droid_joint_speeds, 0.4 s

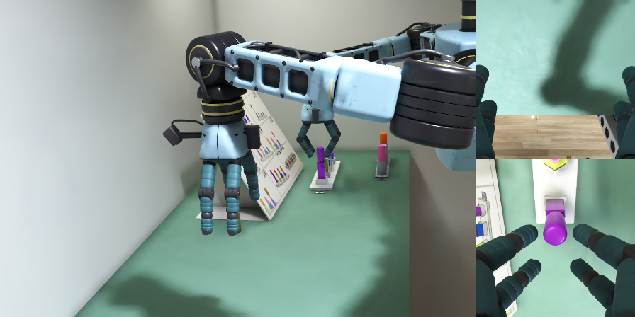R joints 74 83 -80 115 86 -85 -149, 404 -370 110, 0 0 -100, -100 -1 0, 29, tips 18 -23 131, 19 23 131, -19 22 131, -19 -22 131. L joints 136 77 -124 105 102 -98 116, 424 394 249, 0 0 -100, 0 -100 0, 112, tips 19 66 131, 19 -66 131, -19 -66 131, -19 66 131. Torso joints 644. Base. Camera 170 1223 582, 27 -92 -29, -96 -25 -8

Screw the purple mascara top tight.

[-0.03, 0.01, 0.03, 0.01, 0.00, -0.01, -0.28, 0.73, 0.000, 0.000, 0.000, 0.000, 0.000, 0.000, 0.000, 0.000, 0.000, 0.000, 0.000, 0.000, 0.00, 0.00, 0.00, 0.00, 0.00, 0.00, 0.00, 0.00, 0.000, 0.000, 0.000, 0.000, 0.000, 0.000, 0.000, 0.000, 0.000, 0.000, 0.000, 0.000, 0.000, 0.000, 0.000, 0.000]
